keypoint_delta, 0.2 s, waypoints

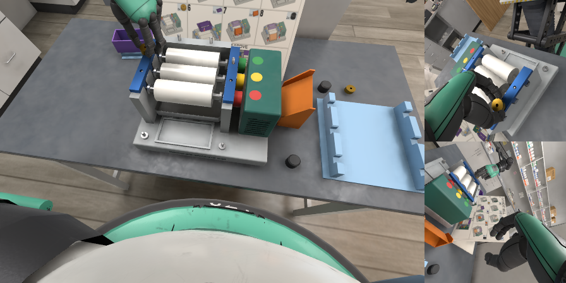R 334 174 320, -13 87 49, -93 -27 24, 33, tips 15 23 125, 23 71 125, 6 71 125, -10 40 66, -22 39 60. L -155 293 367, -8 100 5, -84 -10 53, 23, tips 14 -25 125, 24 -61 125, 7 -64 125, -11 -43 56, -22 -42 51. Base. Head 9 60. Camera 1297, -1 91 41, 100 2 0

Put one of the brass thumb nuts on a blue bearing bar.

R500500500496499501504501499t500500500i500500500m500500500r500500500l500500500 L501499500508502495501500501t500498499i500499500m500499500r500500500l500500500 B500500500
